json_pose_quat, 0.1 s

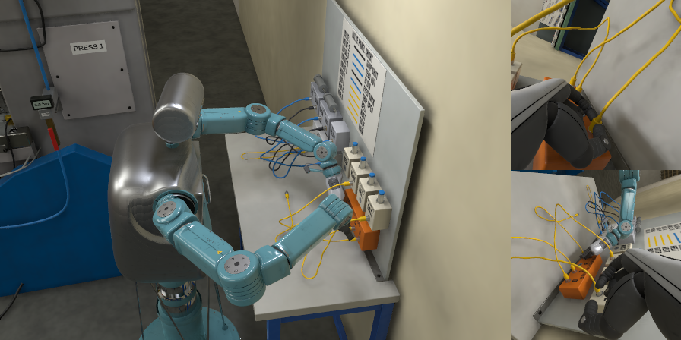R 534 -257 265, 50 0 -87, -1 100 0, 12, tips 17 28 106, 18 66 107, 6 43 74. L 613 31 66, 34 -3 -94, 10 100 0, 1, tips 19 -36 106, 18 -59 108, 7 -45 63. Base. Camera 161 -1205 1245, 10 79 -61, 99 -14 -2
{"right": {"position": [0.534, -0.257, 0.265], "rotation": [0.257, -0.003, 0.966, 0.001], "gripper": 0.012, "thumb": [0.017, 0.028, 0.106], "index": [0.018, 0.066, 0.107], "middle": [0.006, 0.043, 0.074]}, "left": {"position": [0.613, 0.031, 0.066], "rotation": [0.174, 0.049, 0.983, -0.007], "gripper": 0.001, "thumb": [0.019, -0.036, 0.106], "index": [0.018, -0.059, 0.108], "middle": [0.007, -0.045, 0.063]}, "base": [0.000, 0.000, 0.000]}

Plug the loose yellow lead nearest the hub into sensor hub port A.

{"right": {"thumb": [0.018, 0.028, 0.106]}, "left": {"position": [0.607, 0.033, 0.073], "thumb": [0.019, -0.035, 0.106]}}
